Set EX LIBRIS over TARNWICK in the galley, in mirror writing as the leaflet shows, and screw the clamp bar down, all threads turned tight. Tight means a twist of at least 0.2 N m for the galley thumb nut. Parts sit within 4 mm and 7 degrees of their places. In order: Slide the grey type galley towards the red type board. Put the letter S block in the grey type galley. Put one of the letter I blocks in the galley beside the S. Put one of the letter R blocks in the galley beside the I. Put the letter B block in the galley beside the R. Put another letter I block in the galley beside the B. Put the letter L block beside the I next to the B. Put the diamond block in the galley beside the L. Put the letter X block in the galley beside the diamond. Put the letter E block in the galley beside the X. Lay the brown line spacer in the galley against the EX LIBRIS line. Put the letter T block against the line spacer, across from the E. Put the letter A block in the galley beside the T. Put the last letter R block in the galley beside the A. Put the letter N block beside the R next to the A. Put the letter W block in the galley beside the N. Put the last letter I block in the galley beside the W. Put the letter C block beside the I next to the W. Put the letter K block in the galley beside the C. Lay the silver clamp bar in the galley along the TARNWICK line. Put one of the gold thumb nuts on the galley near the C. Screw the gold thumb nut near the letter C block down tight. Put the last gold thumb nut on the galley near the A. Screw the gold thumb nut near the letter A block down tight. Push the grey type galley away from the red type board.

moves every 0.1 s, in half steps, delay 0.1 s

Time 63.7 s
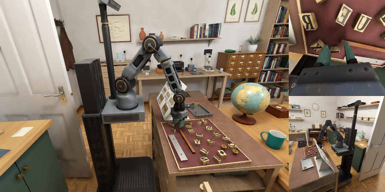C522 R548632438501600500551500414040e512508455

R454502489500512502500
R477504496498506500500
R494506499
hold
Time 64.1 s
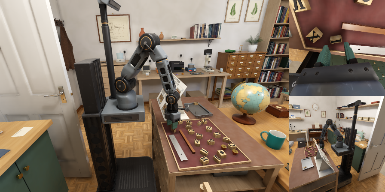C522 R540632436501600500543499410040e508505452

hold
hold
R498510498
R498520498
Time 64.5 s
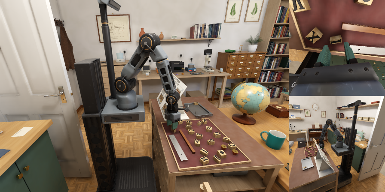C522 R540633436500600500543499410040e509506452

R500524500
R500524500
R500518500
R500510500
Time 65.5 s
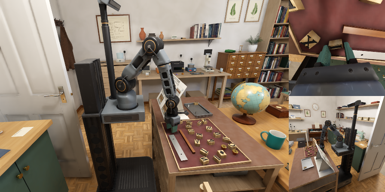C522 R540639436500600500543499410040e512510450

hold
hold
hold
R500500500500500500493
R500500500500500500504
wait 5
R500486500
R502470500
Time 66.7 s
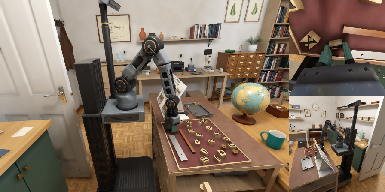C522 R540639436500600500543499410033e512510450

R511454502500498500500
R524448508500492502500
R552462518500484502500
R579482528500476500500
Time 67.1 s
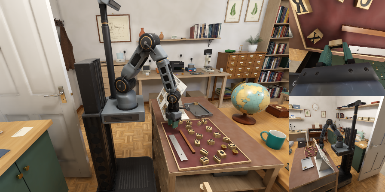C522 R544629437500600499547500412033e508504455

R601494538502468500500
R615498548502462500500
R616500554500460500500
R615500561500460498500
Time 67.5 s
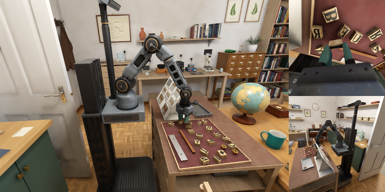C522 R567627446499600500568500427033e518511461

R607500572502460498500
R597500586502460498500
R579500601500460498500
R562500612500460500500
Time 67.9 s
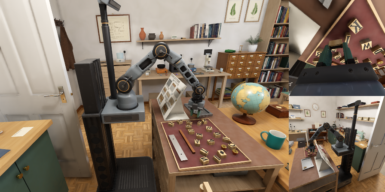C522 R587627461500600500585500448033e526518467

R552500619500460500500
R546502622502460500500
R544502623502460500500
R546500620502462498500
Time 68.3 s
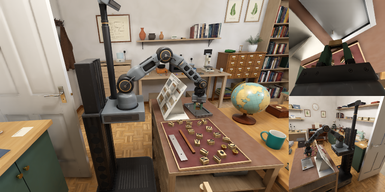C522 R599627487499600500597500476033e532526480

R544500612500464498500
R543502603500466500500
R538506583502472500500
R528514558502480500500
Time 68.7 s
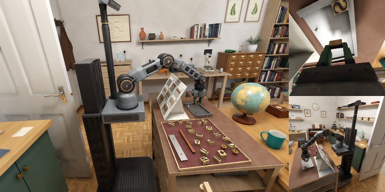C522 R609627512500600499600500504033e537538493

R516528534502488500500
R508540515
R503536504500498498500
R502524502
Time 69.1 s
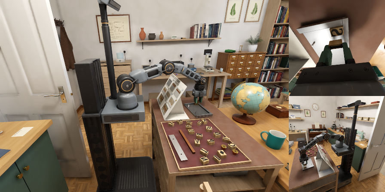C522 R613634521500600500599500515033e539550497

R505518507
R510516513
R508512511
R503506504
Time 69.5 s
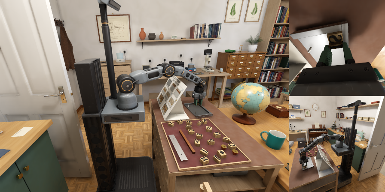C522 R614638523500600500599500515033e540554498

R502502500
R502502498500500500510
R502500498500500500504
hold
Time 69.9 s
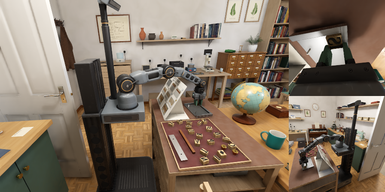C522 R614638523500600500599500515033e540556498

hold
hold
hold
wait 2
R498486498
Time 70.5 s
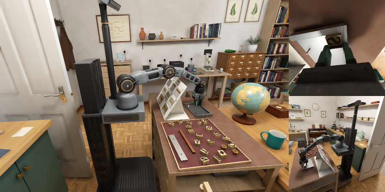C522 R615638523500600500599500515037e540556498

R497474494500500500503
R497468484
R495472470
R491482445500496500500
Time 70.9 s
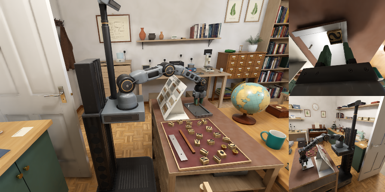C522 R614633520500600500599500515040e539549496

R489494417500494500500
R481500394500492502500
R474500379500490502500
R468498376500490500500
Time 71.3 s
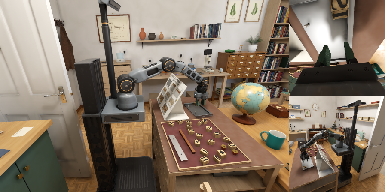C522 R611632500500600500598500520040e538538485

R460500379500490500500
R451500384498490500500
R441500388498490500500
R425500399498490500500
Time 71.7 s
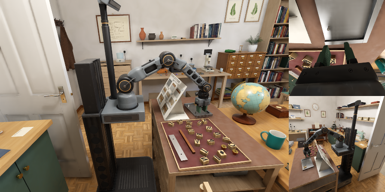C522 R601632474500600500596500528040e534528472

R411500411500490500500
R396498436500490500500
R388500459498490502500
R392500485498492502500
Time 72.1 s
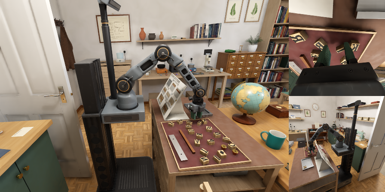C522 R583632457501600501594499534040e527519465

R408500505500494500500
R431500513500494500500
R454500514
R477504508
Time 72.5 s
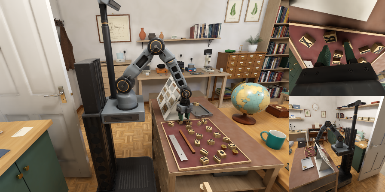C522 R563631456501600500592499540040e518510464

R492506503
hold
hold
hold
